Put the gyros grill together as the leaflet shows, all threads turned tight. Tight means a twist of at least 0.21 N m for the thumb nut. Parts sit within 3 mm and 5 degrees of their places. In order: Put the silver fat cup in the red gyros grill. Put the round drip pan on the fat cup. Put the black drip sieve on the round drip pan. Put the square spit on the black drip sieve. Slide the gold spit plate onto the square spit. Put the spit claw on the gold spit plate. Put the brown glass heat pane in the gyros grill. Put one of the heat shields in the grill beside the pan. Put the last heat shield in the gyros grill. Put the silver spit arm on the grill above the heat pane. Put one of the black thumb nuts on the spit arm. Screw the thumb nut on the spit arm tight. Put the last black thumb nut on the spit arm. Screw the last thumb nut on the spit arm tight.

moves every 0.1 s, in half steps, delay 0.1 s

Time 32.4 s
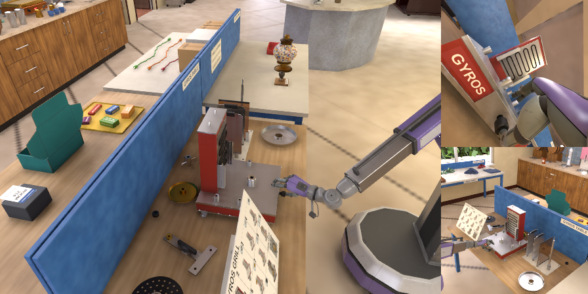C536 R568734501457566561425436517068t514505622i523588623m506588623r492531578l482532570e632704478

R504496501t502503500
R520486503
R537472512497496497500t502503500
R528458545489488491500
R509450583482480484500t500500499
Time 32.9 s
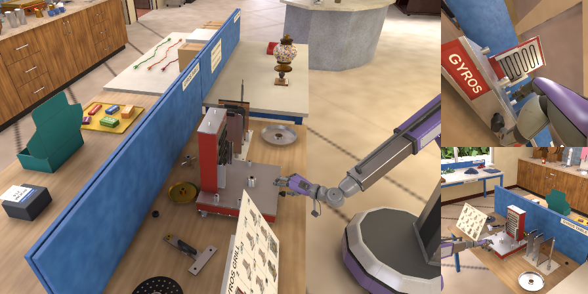C536 R571732502456567560425436516065t516508622i523588623m506588623r492531578l482532570e636701479

R494448607479476481500t499499500
R492450609477474480500
R491454610477474480500
R494460607479476481500
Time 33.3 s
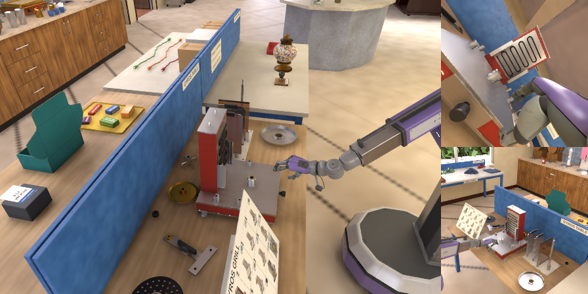C536 R572723519458579544415448512066t515507622i523588623m506588623r492531578l482532570e639685504

R498470592483480486500
R501482572486486489500
R502490559490488490500
R502492557493490490500
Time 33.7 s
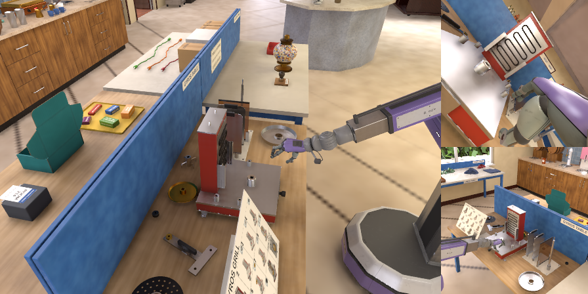C536 R571718537462588527409459505066t515507622i523588623m506588623r492531578l482532570e639674527

R504494547494490491500
R505498537496494493500
R505500531497494494500
R505500528496496496500
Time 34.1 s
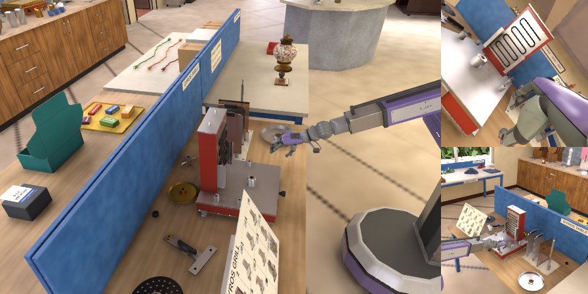C536 R572717546466592521406465501066t515507622i523588623m506588623r492531578l482532570e639671538

R504502530496496496500
R505502528497494494500
R505502531497494494500
R505500531497494494500
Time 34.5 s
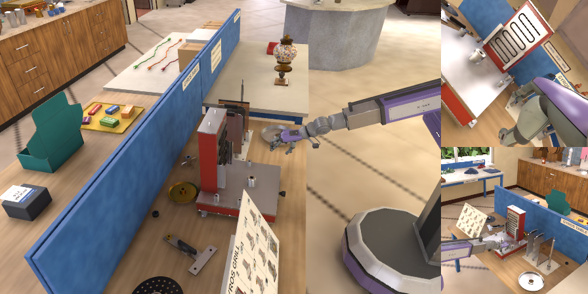C536 R573718551468593518405468499066t515507622i523588623m506588623r492531578l482532570e638670545

R507502541497494494500
R510506550496492493500
R510508555494492491500
R510508558494490491500
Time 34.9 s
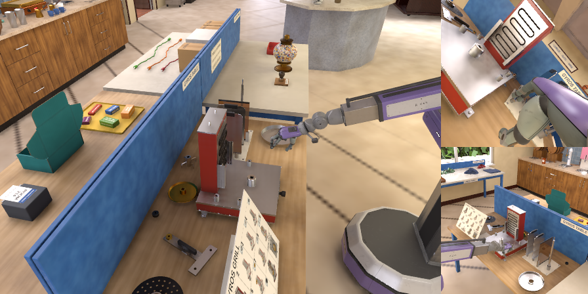C536 R574719559472595514404472495066t515507622i523588623m506588623r492531578l482532570e638669554

R512510578494488489500
R518514598494486486500
R519516610496486484500
R519518610494488486500
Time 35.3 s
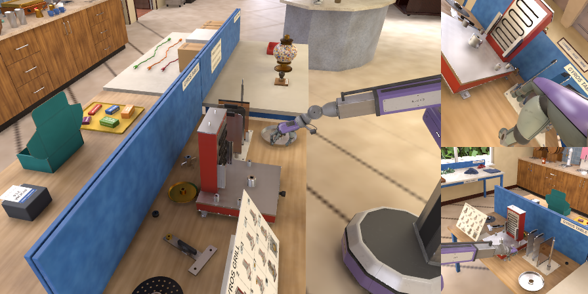C536 R576721574478597508403479488066t515507622i523588623m506588623r492531578l482532570e637669570

R518518612496490487500
R518516612497490486500
R518516612499488487500
R519516610499488487500
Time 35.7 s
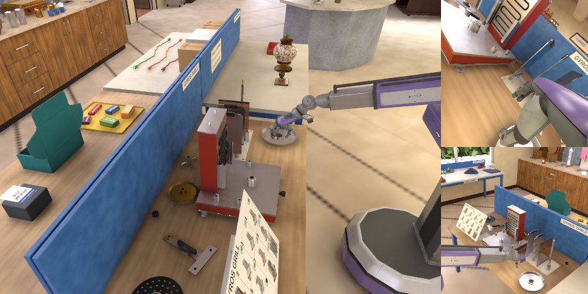C536 R580725596487599504403488481066t515507622i523588623m506588623r492531578l482532570e635670592

R519518610497490489500
R519518608497490486500
R516522596497492489500
R514526579499492490500
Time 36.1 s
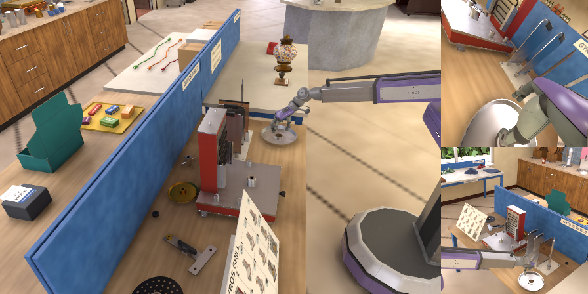C536 R584729617495600501404496473066t515507622i523588623m506588623r492531578l482532570e632672615

R508528545
R504526516
R503516500
R501506499
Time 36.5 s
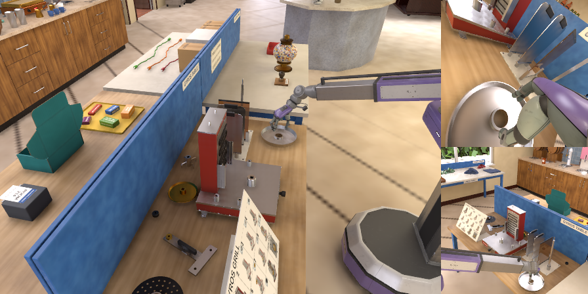C536 R586735628500600500405499470066t515507622i523588623m506588623r492531578l482532570e631676626

hold
hold
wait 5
R500516503t500503500i500499500m500497500
R499534504i500497500
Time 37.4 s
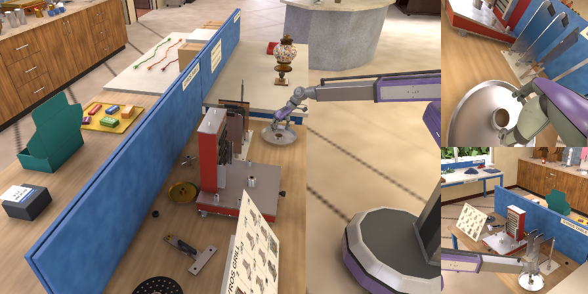C536 R586736628500600500405500470066t515507622i523588623m506588623r492531578l482532570e631677626

R499542504t500501500i501500500m500499500
R500536503t500509499i500497500m500496499r500500498l501500499
R501532501t500500499i500499500m500499500r499500500l500501501
R501530501t500502500m500498500l500501500
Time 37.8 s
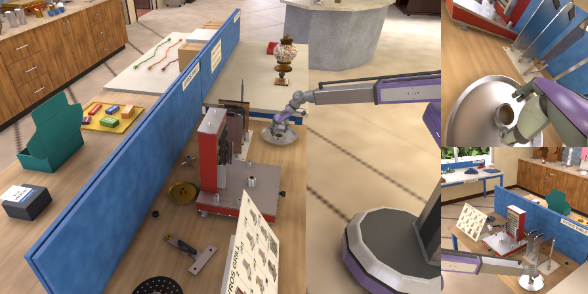C536 R586743629500600500405500470061t515510622i524587623m506586623r492531578l482532570e630684627

R503520500t501509499i500494500m500494500r500499497l501500498
Rt500499500i501500500m500499500r500500499l501500501
Rt500497500i500501500m500502500
Rt499493500r500500501
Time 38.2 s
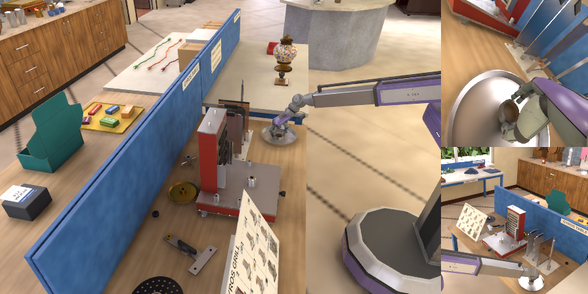C536 R586747629500600500405500470050t515516622i524582623m506581623r491531577l482532569e630688627

Rt500497500
Rt500503500i500497500m500495500
R501502499m500495500
Rm500495500
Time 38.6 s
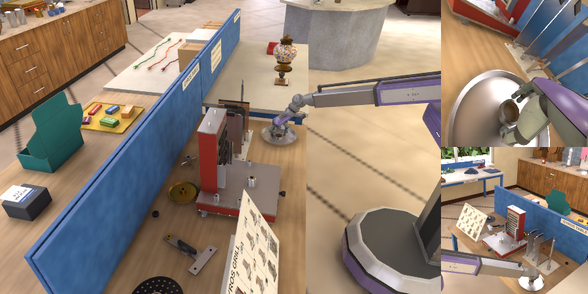C536 R586747629500600500405500470059t515511622i524585623m506584623r491531579l482532570e630688627

Rt500503500i500497500m500495500
R500498500i500497500m500495500
Rt500502500i500497500m500495500
Rt500503500i500497500m500501500
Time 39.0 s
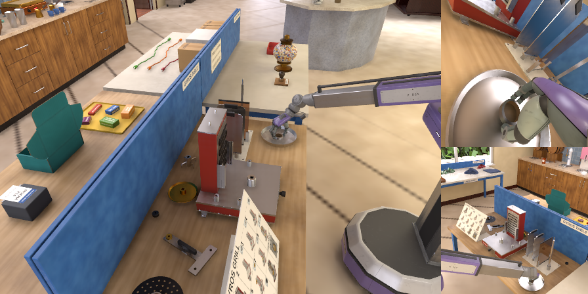C536 R586748629500600500405500470049t515515622i524580623m506578623r491531579l482532570e630688627

Rt500498500i500497500
Ri500496500
Ri500495500
Rt500505500i500498500m500497500
Rt501514498i499494499m500493499r500499496l501500497
Rt501522496i499491499m500489498l501499496
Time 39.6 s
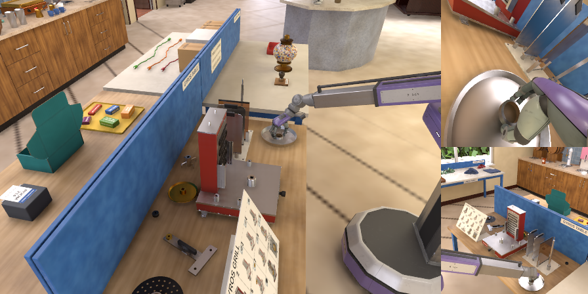C536 R586748629500600500405500470048t515514622i524577623m506578623r491531579l482532570e630688627

Rt501521495i499489498m500490497r500499496l502499496
Rt501521495i499488498m500489497r500499496l502499496
R501496501i499487498m500488497r500499496l502500496
R503482500r500499496l501499496
R507466499500498500500i499488499r500499496l501499496
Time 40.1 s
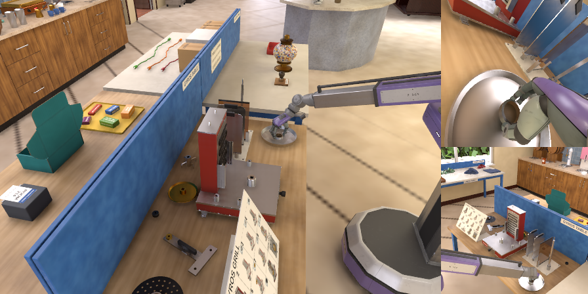C536 R586748629500600500405500470044t515517622i524576623m506576623r491530574l484531564e630688627

R531454492500488500500t502522495r500499496l500499496
R558450485500476500500
R581456479500466500500m499489497r500499496
R589462477500460500500r500499496l500501499
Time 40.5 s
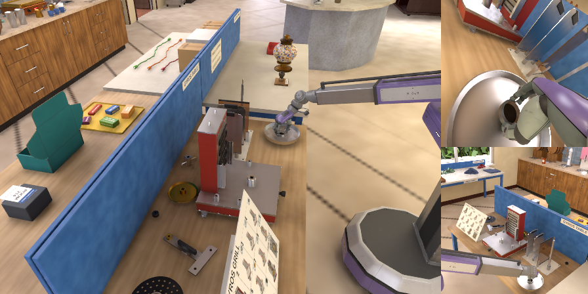C536 R591741627500600500407500463044t515516622i524575623m507576623r492529570l484530559e635682627

R593468475499458499500
R595468477499458499500
R595470477499458499500i498489498r500500497l501501499
R596470475500458500500
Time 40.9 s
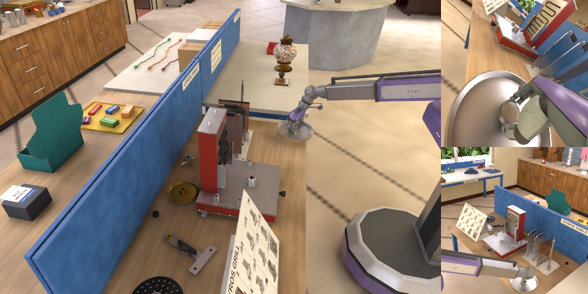C536 R609735623500600500421500439044t515516622i524575623m506576623r492528567l483530558e647676627

R595470474499458499500
R593470475500460497500
R593468475500458497500
R596468475499458499500
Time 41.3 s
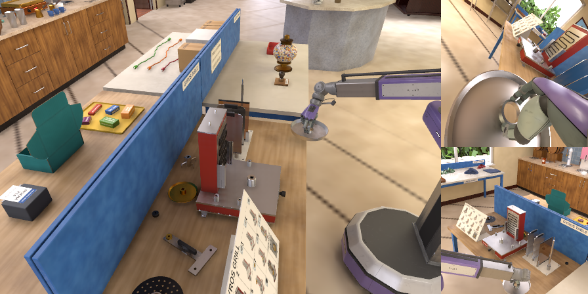C536 R628729618500600500441500419044t515516622i524575623m506576623r492528565l484531556e658671626

R595470477499458499500
R595470477499458499500
R593470475499458499500
R595470474500458497500
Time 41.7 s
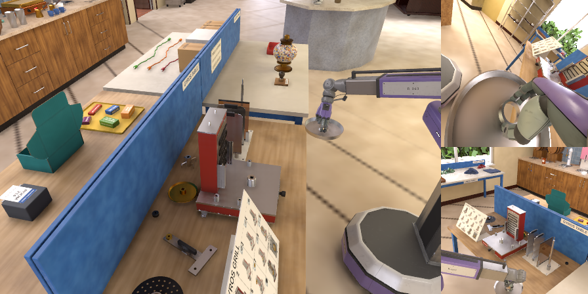C536 R646724613499600500466500406044t515516622i524575623m506576623r492528565l484531556e669666623

R595470474501458499500
R596468475501458499500
R596468475499458499500
R595470477499458499500
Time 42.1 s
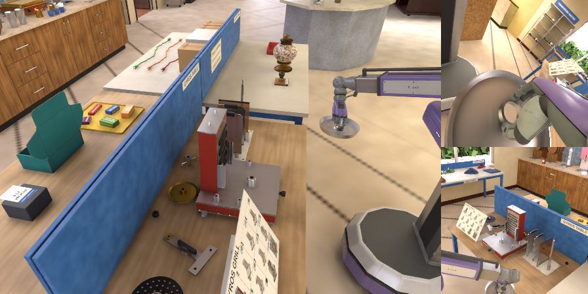C536 R665718608499600501494501400044t515516622i524575623m506576623r492528565l484531556e679660618

R592472477500460497500
R586472479500462497500
R567476482500470497500
R547484488500478497500
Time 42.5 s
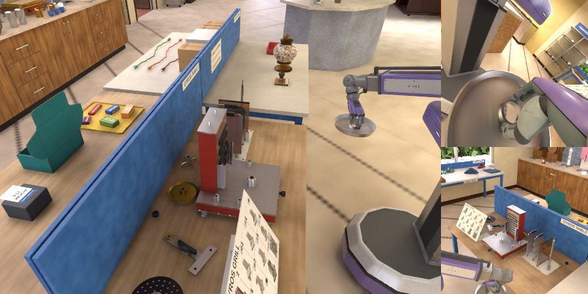C536 R683713603499600500521500402044t515516622i524575623m506576623r492528565l484531556e689655611

R524492493
R510496499499496499500
hold
R500496500
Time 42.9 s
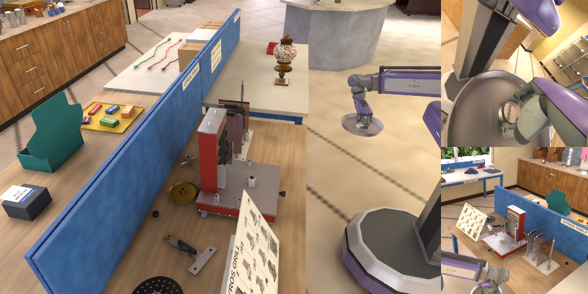C536 R689711601500600500530500405044t515516622i524575623m506576623r492528565l484531556e692654608

hold
B501501500
B504504500
B509509500
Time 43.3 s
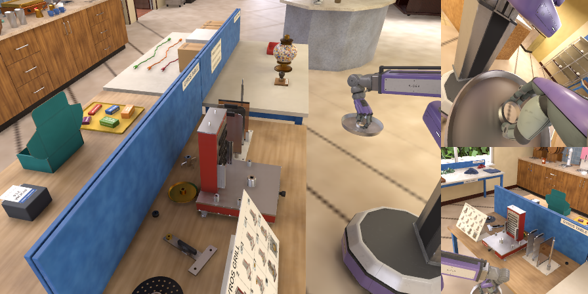C536 R689711601500600500530500405044t515516622i524575623m506576623r492528565l484531556e692654608

Rt501522494r500501498 B514514500
B519519500
B523524500
B527528500
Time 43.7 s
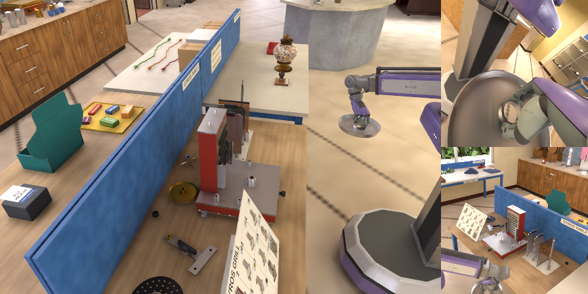C536 R683711598500600500530500405044t515517622i524575623m506576623r492528565l484531556e686654605

B531532500
B536536500
B539540500
R499498499 B542543499
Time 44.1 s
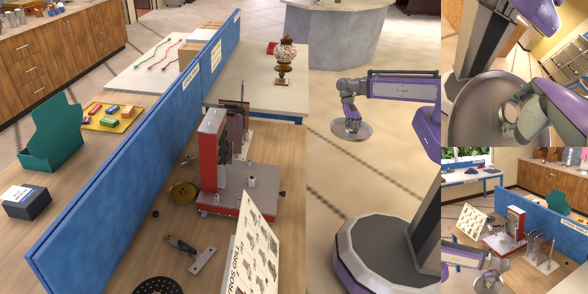C536 R668711588500600500530500405044t515517622i524575623m506576623r492528565l484531556e671654595

B545546499
B549549500
B550551500
B552553500
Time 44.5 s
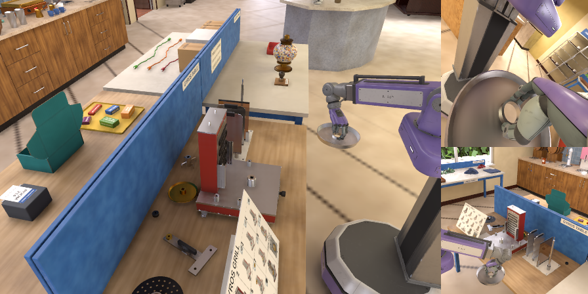C536 R646711574500600500530500405044t515517622i524575623m506576623r492528565l484531556e649654581

B553554500
B554555500
B554556500
B554555500
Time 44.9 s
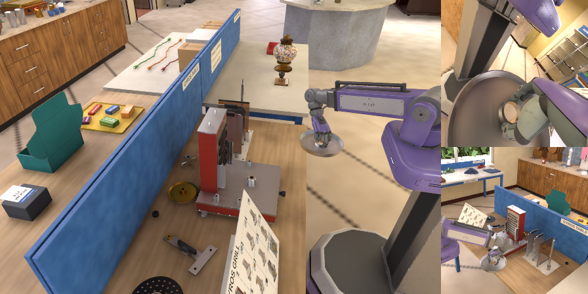C536 R620711557500600500530500405044t515517622i524575623m506576623r492528565l484531556e623654564

B554555500
B553554499
B552553499
B550551500
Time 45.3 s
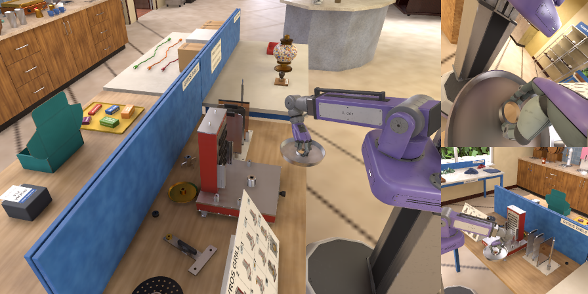C536 R594711539500600500530500405044t515517622i524575623m506576623r492528565l484531556e597654546

B547548500
B545546500
B542543500
B539540500
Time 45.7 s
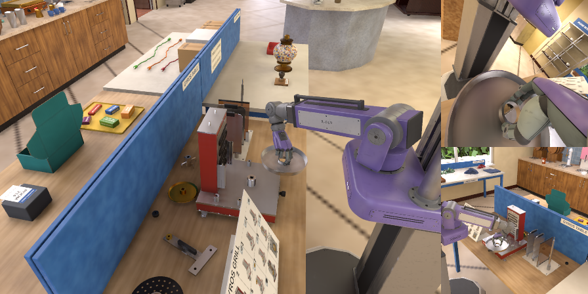C536 R570711524500600500530500405044t515517622i524575623m506576623r492528565l484531556e574654531

B535535499
B531532500
B527527500
B523523500
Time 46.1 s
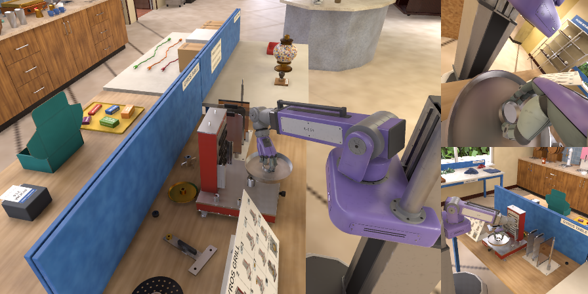C536 R553711513500600500530500405044t515517622i524575623m506576623r492528565l484531556e556654520

B518518500
B513514500
B508509500
hold
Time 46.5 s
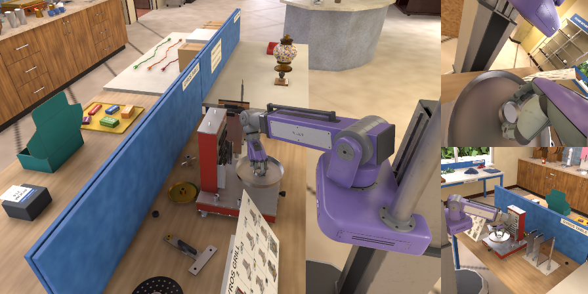C536 R543711506500600500530500405044t515517622i524575623m506576623r492528565l484531556e547654513

hold
hold
hold
hold
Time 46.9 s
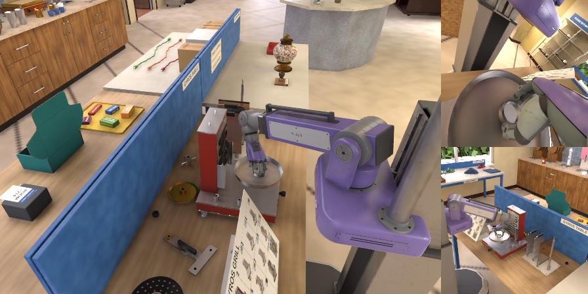C536 R542711506500600500530500405044t515517622i524575623m506576623r492528565l484531556e546654513

R484496507
R470498513
R465508515
R470518513
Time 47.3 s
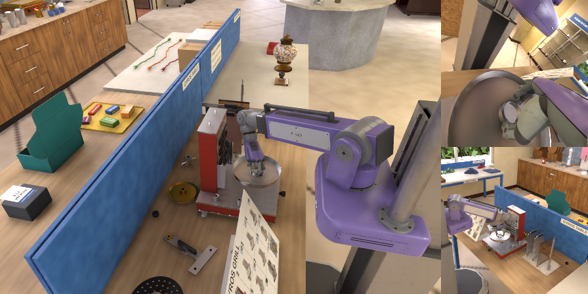C536 R540711507500600500530500405044t515517622i524575623m506576623r492528565l484531556e543654514

R483522508
R494518503
R501510499
Rt500522495m501489497l500500501
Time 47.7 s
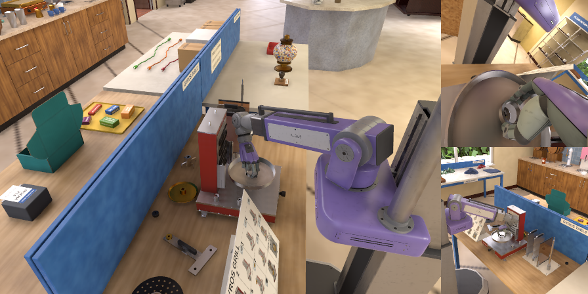C536 R536715509500600500530499405044t515517622i524575623m506576623r492528565l484531556e539658516

hold
hold
R501508501
R504518501501500499500
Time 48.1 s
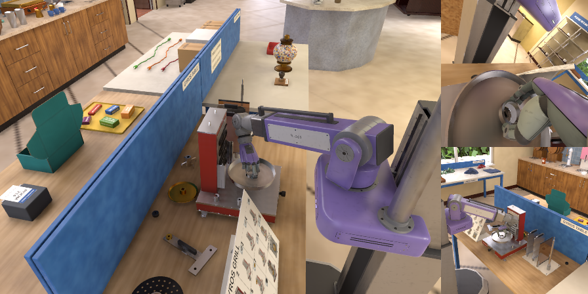C536 R536716509500600500530500405044t514516622i524575623m507576623r492529565l483531556e539658516

R503522500
R501522499
R500532500t503522494
R501544501
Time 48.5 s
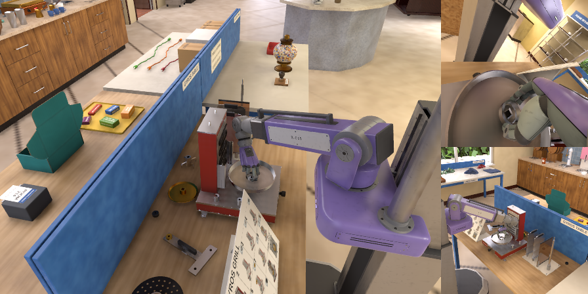C536 R536721509501600500530500405044t513516622i524575623m507576623r492529565l483531556e539662516

R500542500
R500532500
R501518499
hold
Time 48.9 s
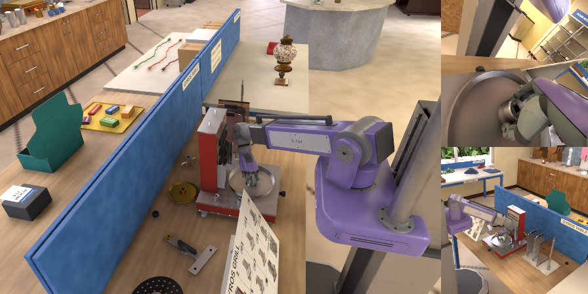C536 R536729509501600500530500405044t514516622i524575623m507576623r492529564l483531556e539669517

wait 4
R500498500
hold
hold
R500502500t502511498i499494500m500494499r500500499
R500504500t499500500i500501500m500501500r500500501l500500501
R500504500t500499500r499500500l500500499
Rr500500499l500500499
Rt500499500i500501500m500501500r500500499l501500500
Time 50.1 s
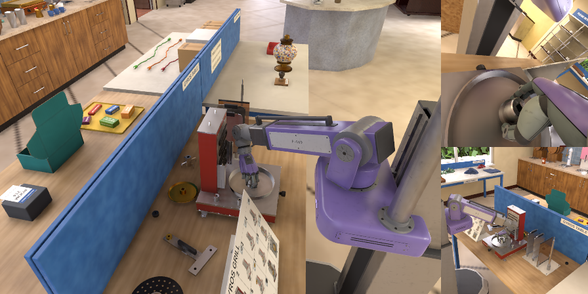C536 R536730509501600500530500405047t514515622i524577623m507577623r492528565l483531556e539670517

Rt500498500l500500501
Rt500494500i500505500m500506500r500500501
Rt500490500i500509500m500510500r500501505l500500506
Rt500490500m500512500r500501506l500500510
Rt501491500m500510500l500499508
R500488500m500507500r499500503l499501506
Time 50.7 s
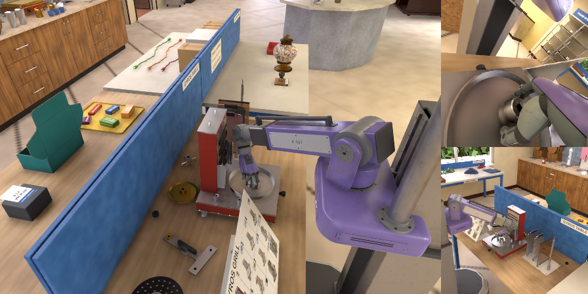C536 R536730509501600500530500405061t515509621i524585623m507585622r492529569l483531561e539670517

R500460500t500500501m500500501r499502507l499502507
R501436507500506500500t500504501i499498500m500496500r499502506l500502506
R503426520500516500500t500512500i499494500m500491500r500501501l501500502
R503436534500528500500t500501500i500501500m500498500r500501501l501500502
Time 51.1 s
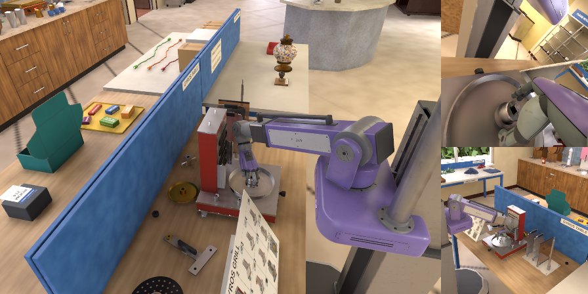C536 R536724509501600500529500404067t515506622i524586623m507589623r491531577l482532569e539665517

R503452545499536499500t500499500i500501500m500499500
R501464550499540499500t500497500i500504500m500502500r500500501l500501502
R501468552500540500500
R501470550501540501500i500501500
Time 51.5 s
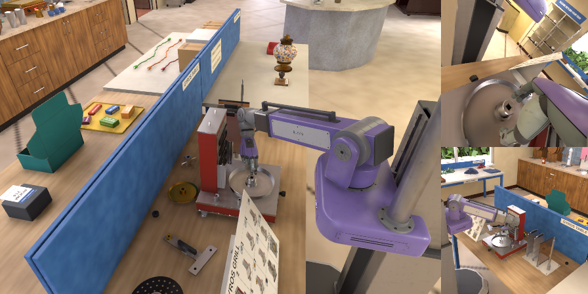C536 R536713517501600500507500400062t515508622i524586623m507586623r491532578l482532570e544656525

R503470551501542501500
R503470551500542500500
R501470550500540500500
R501468550500540500500
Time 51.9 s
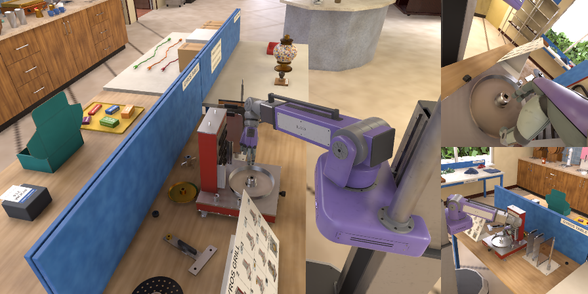C536 R537707527501600499478500402063t515509622i524587623m507586623r492531578l482532570e551652534

R503468548500540500500
R501468550500542500500
R501470550501542501500
R497470548501540501500
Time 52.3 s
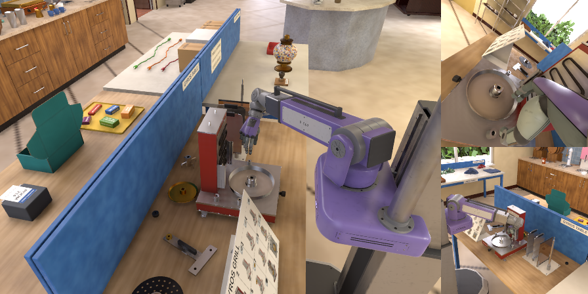C536 R537701537501600499452499412063t515509622i524587623m507586623r492531578l482532570e557647542

R490468547503540500500
R477466545501540499500
R462466541500540500500
R440466536500540500500
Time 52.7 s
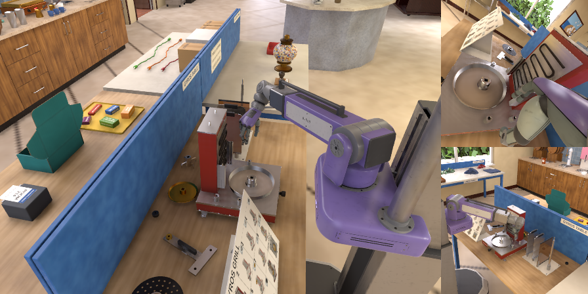C536 R535695547501600499429500429063t515509622i524587623m507586623r492531578l482532570e561641547

R418464531501542501500
R401462528501542501500
R394460526501542501500
R391460526501540501500
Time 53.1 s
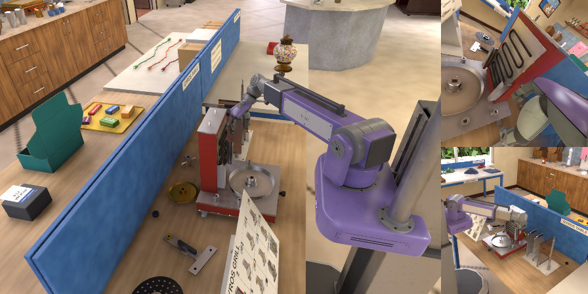C536 R520688554501600499412500452063t515509622i524587623m507586623r492531578l482532570e553636549

R392460525501540501500
R392462525501540501500
R392460525501542501500
R412468519501534501500
